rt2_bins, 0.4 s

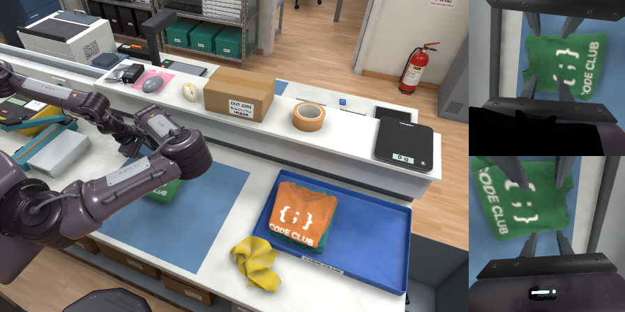R 544 -175 117, 34 6 -94, 94 5 34, 40. L 538 -78 118, 34 -29 -89, -94 -6 -34, 40. Base. Camera -108 -712 975, 64 28 -72, 40 -92 -1

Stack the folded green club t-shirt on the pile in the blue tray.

0 110 127 125 126 129 124 149 112 133 126 128 128 126 147 128 128 128
